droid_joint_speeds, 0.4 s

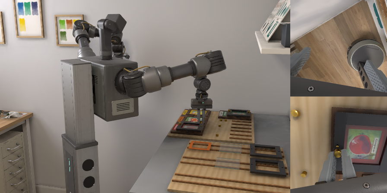R joints 105 23 -113 100 -71 11 108, 528 -179 72, 0 0 -100, -86 52 0, 13. L joints -10 125 10 116 -71 29 127, 377 515 230, 0 0 -100, 0 -100 0, 110. Torso joints 719. Base. Camera -673 -1570 650, 50 83 -23, 85 -52 -1

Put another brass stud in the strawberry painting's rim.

[-0.02, 0.02, -0.01, 0.01, 0.01, -0.03, -0.01, 1.00, -0.01, 0.00, 0.00, 0.00, 0.00, 0.00, 0.00, 0.00, 0.000, 0.000, 0.000, 0.000]
